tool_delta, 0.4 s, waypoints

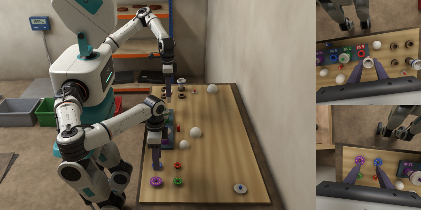R -36 808 871, 0 100 0, 8 0 100, 59. L 24 764 1339, 0 100 0, 4 0 100, 41. Base. Camera 900, -2 53 85, 100 4 0

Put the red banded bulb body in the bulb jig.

R504458528501500497500 L517465517501500500496 B500500500
